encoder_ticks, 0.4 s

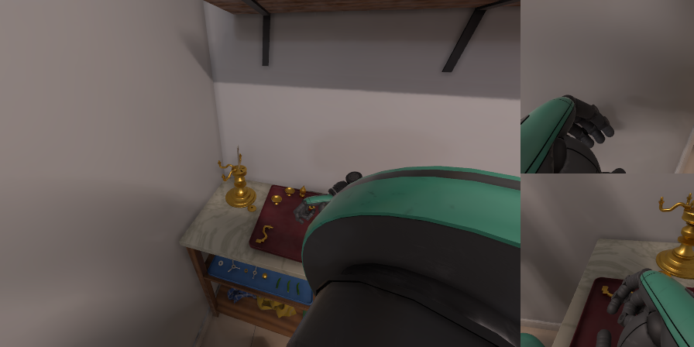R joints -41 40 48 95 110 -87 -43, 221 -452 116, -15 60 -79, 93 35 9, 10, tips 18 29 107, 17 65 108, 6 44 74, -10 40 67, -22 39 60. L joints -41 12 0 132 3 -55 6, 268 230 -13, -3 4 -100, -100 5 3, 39, tips 15 -20 124, 21 -74 125, 4 -74 126, -12 -75 122, -28 -76 109. Torso joints 376. Base. Head -46 34. Camera 71 -64 602, 57 -59 -57, -72 -70 1
1585,2498,2600,3128,3294,1053,1563,10,18,29,107,17,65,108,6,44,74,-10,40,67,-22,39,60,1580,2182,2051,3551,2081,1427,2118,39,15,-20,124,21,-74,125,4,-74,126,-12,-75,122,-28,-76,109,376,0,0,2048,1527,2436

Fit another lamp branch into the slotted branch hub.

1570,2554,2570,3041,3233,971,1225,11,18,29,107,17,65,108,6,44,75,-10,40,67,-21,38,59,1580,2181,2050,3548,2081,1429,2118,39,15,-19,124,21,-74,125,4,-74,125,-12,-75,122,-27,-77,109,378,0,0,2048,1528,2436
